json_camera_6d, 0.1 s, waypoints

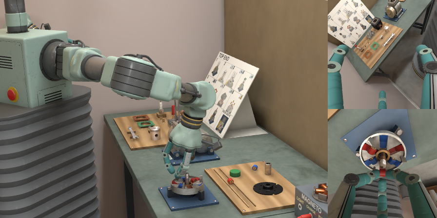R 37 181 1504, -25 91 33, -68 8 -73, 12, tips 0 -14 146, 13 8 146, -11 6 145. L -396 -197 2055, 76 65 2, -21 27 -94, 142, tips 0 82 147, 71 -41 147, -71 -41 147. Base. Camera 669, -4 -96 -28
{"right": {"position": [0.037, 0.181, 1.504], "rotation": [0.692, 0.406, -0.596, -0.678, 0.082, -0.731], "gripper": 0.012, "thumb": [0.000, -0.014, 0.146], "index": [0.013, 0.008, 0.146], "middle": [-0.011, 0.006, 0.145]}, "left": {"position": [-0.396, -0.197, 2.055], "rotation": [0.614, -0.710, -0.345, -0.211, 0.273, -0.939], "gripper": 0.142, "thumb": [0.000, 0.082, 0.147], "index": [0.071, -0.041, 0.147], "middle": [-0.071, -0.041, 0.147]}, "base": [0.000, 0.000, 0.000]}

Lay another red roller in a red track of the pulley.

{"right": {"position": [0.038, 0.197, 1.508], "rotation": [0.701, 0.403, -0.588, -0.668, 0.083, -0.740], "gripper": 0.010, "thumb": [0.000, -0.011, 0.145], "index": [0.012, 0.005, 0.145], "middle": [-0.010, 0.006, 0.144]}, "left": {"position": [-0.396, -0.197, 2.055], "rotation": [0.613, -0.710, -0.345, -0.211, 0.274, -0.938], "gripper": 0.142, "thumb": [0.000, 0.082, 0.147], "index": [0.071, -0.041, 0.147], "middle": [-0.071, -0.041, 0.147]}, "base": [0.000, 0.000, 0.001]}
